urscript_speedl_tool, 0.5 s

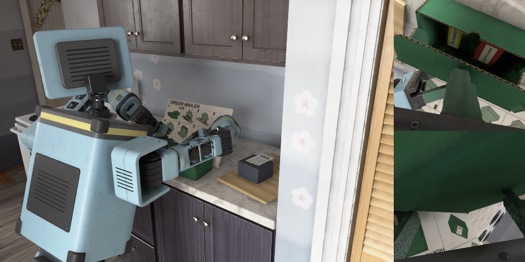R -44 662 1554, -75 61 24, -65 -64 -41, 103. L -141 595 1448, 51 78 36, -79 26 56, 0. Base. Camera 765, -1 35 94, 100 3 0

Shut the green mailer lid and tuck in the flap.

speedl(in_tool([0.001, 0.001, 0.000, 0.01, 0.00, -0.02]), a=5) # right
rq_move(16) # right
speedl(in_tool([0.022, 0.021, 0.087, -0.01, -0.27, 0.00]), a=5) # left
rq_move(255) # left
set_base([0.000, 0.000, 0.000])
